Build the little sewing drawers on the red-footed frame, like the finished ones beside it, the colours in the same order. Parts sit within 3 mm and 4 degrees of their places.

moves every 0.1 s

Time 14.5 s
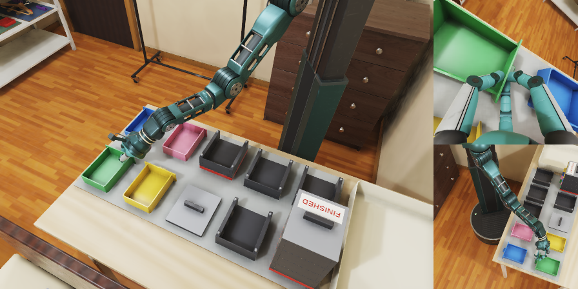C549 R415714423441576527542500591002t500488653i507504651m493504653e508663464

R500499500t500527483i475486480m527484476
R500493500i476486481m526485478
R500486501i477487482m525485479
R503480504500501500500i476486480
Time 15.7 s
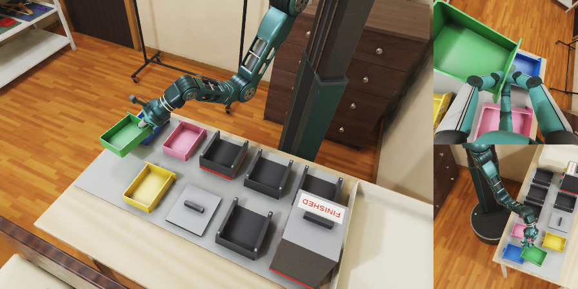C549 R433694444446577533557505582000t500489653i505503650m494503651e524679477

R543485546505512504500
R541486544506512505500
R537488540506511505500
R528491531505508504500
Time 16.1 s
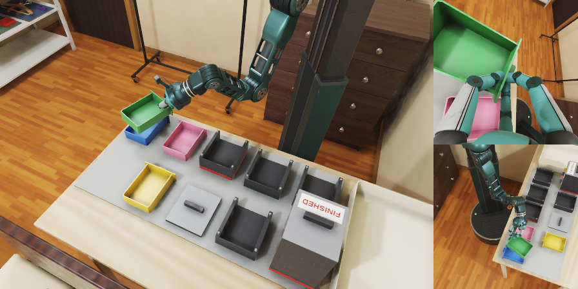C549 R450688463448572545569505572000t500489653i505503650m494503651e536685485

R519494521504506502500
R510497512502504501500
R505499506501503501500
hold
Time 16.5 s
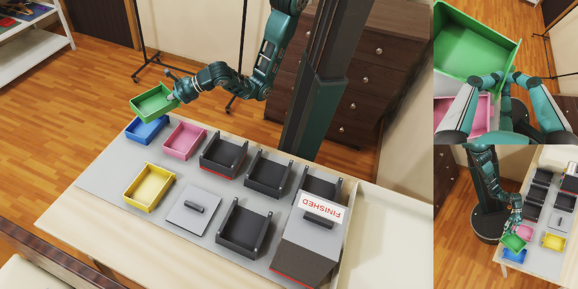C549 R458685472449569552574504567000t500489653i505503650m494503651e540686488

hold
hold
B497500504
R500500500 B489500515
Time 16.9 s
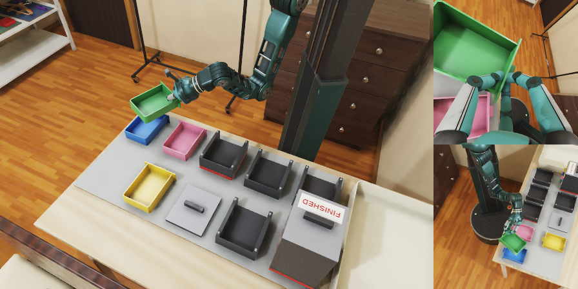C549 R458685472449568553575504566000t500489653i505503650m494503651e541686488

B476499532
R504498499 B464498549
B456498560
R505497499500499501500 B451497566
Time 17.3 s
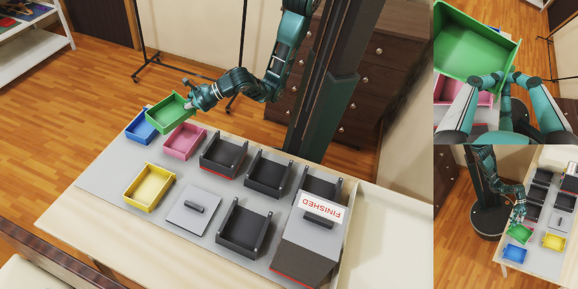C549 R477685459443568546565504575000t500489653i505503650m494503651e556686486

B448497570
B449497568
B454497561
B463498551
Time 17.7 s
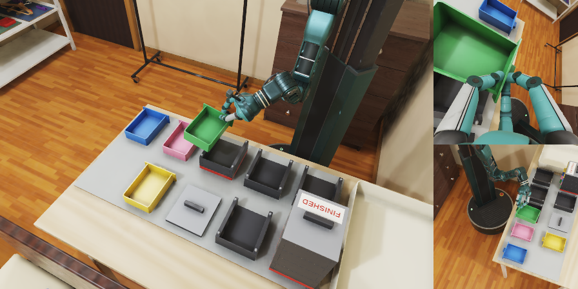C549 R509685445434568533548504587000t500489653i505503650m494503651e582686487

B473499535
R496502500 B485499519
hold
R496502500
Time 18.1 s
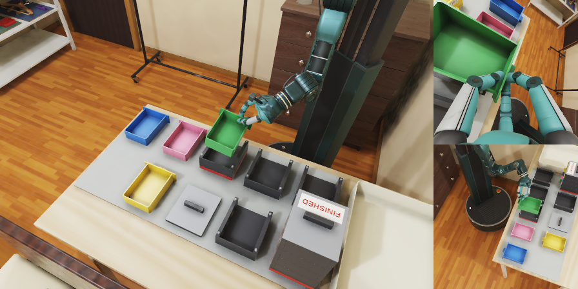C549 R521685442432568528542504591000t500489653i505503650m494503651e590687489

hold
R500499500500501500500
hold
hold
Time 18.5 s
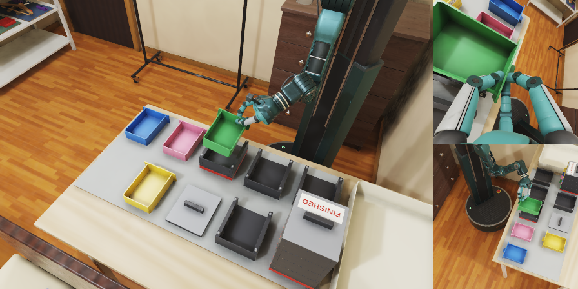C549 R520685442433568529543504590000t500489653i505503650m494503651e590686488

hold
R499501500
hold
hold
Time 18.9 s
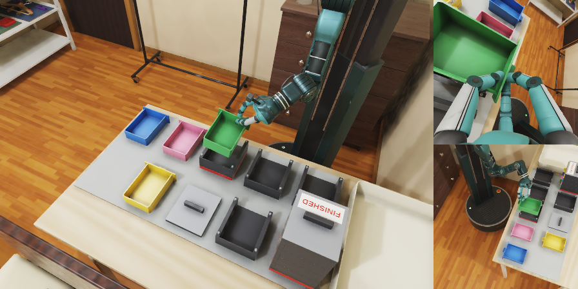C549 R520685442433568529543504590000t500489653i505503650m494503651e590686488

R502500500499500498500
R503501499498500497500
R503504498498500498500
R503507498498500500500
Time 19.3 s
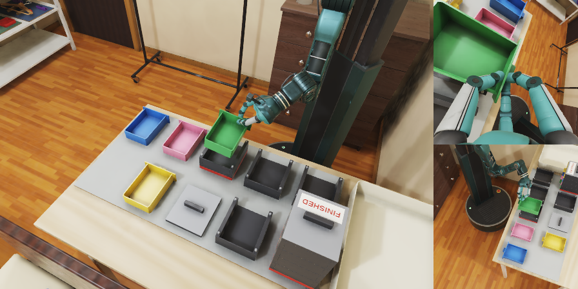C549 R521686441435570528543504590000t500489653i505503650m494503651e590686488

R502510499499500501500
R500509501500500502500
R499507501
R499505500
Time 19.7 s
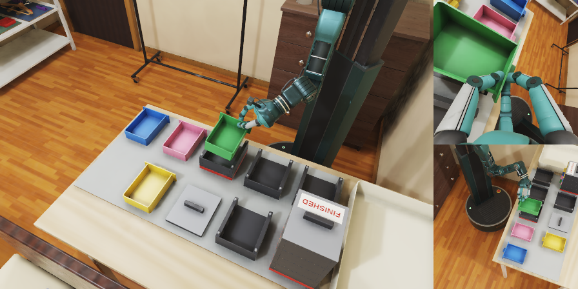C549 R522690441434570527543506590000t500489653i505503650m494503651e591687491

hold
hold
hold
R500507500500501501500
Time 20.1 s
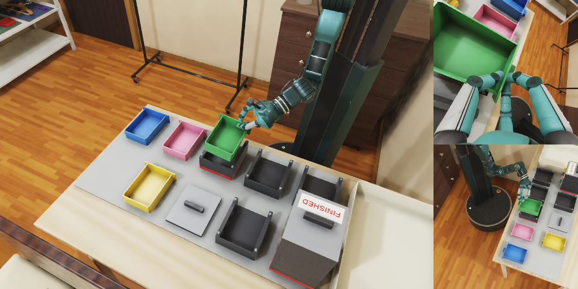C549 R521691441433569527543506590000t500489653i505503650m494503651e591687491

R500514500501501502500
R500515500
R500511500
R500508500
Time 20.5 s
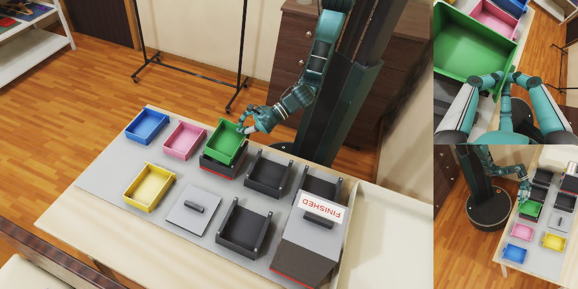C549 R521696441433568529544506590000t500489653i505503650m494503651e593688494

R501507500
R502506499
R503504499
R502503499499500499500
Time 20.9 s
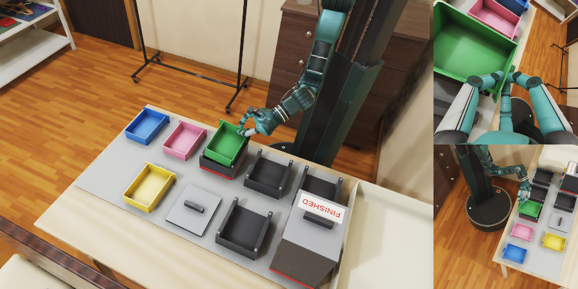C549 R522699441433568529544506590000t500489653i505503650m494503651e593688495

R500503500498500497500
R499503501497500494500
R498504501497500493500
R497507501497500494500
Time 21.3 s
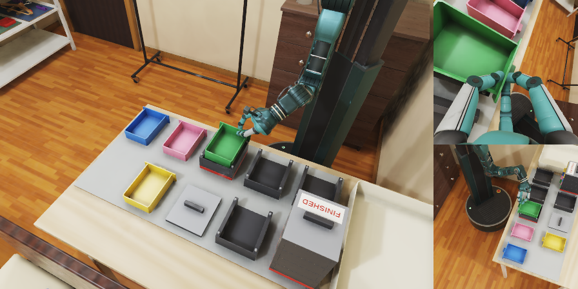C549 R521701441439575526544505590000t500489653i505503650m494503651e593688494

R497509501497500495500
R498512501498500497500
R499514501
R499513500
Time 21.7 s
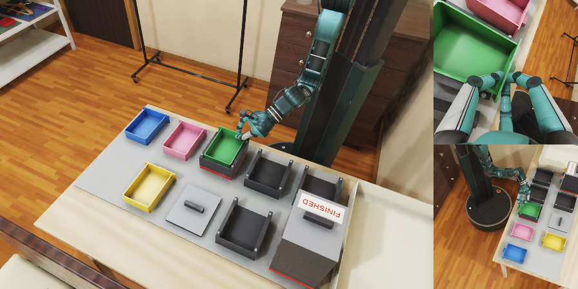C549 R521706441442577524544505589000t500489653i505503650m494503651e592688495

R499511498
R498507496
R498504495
R498501496
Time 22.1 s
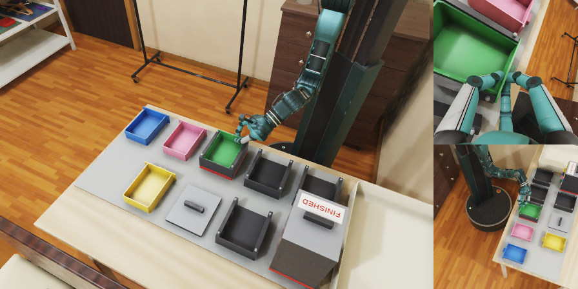C549 R520709439441577524545506589000t500489653i505503650m494503651e592688495

R498500497
hold
hold
hold
